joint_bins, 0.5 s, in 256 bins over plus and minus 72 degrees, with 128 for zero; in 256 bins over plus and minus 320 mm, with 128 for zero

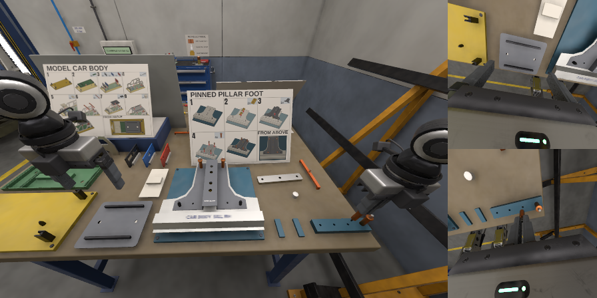R joints 84 87 -86 126 89 -89 38, 322 -354 104, 0 0 -100, 2 -100 0, 5. L joints 129 73 -123 122 102 -89 46, 350 310 166, 0 0 -100, 0 -100 0, 110. Torso joints 429. Base. Head 0 39. Camera 126 0 453, 78 0 -63, 0 -100 0

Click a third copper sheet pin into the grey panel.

147 103 131 133 144 113 159 1 128 128 129 128 128 128 128 255 128 128 128 128 128 128
